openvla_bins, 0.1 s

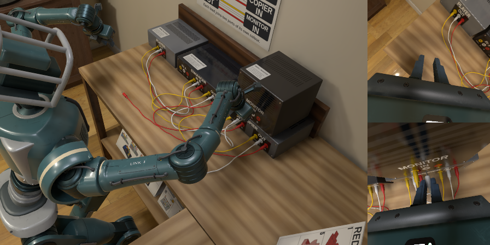R 223 -23 1192, 41 36 84, 57 62 -55, 11. L -316 -334 1378, 17 24 95, 93 27 -24, 23. Base. Camera 993, 2 -68 -73

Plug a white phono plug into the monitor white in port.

130 128 129 128 128 128 0 128 128 128 128 128 128 53 128 128 128
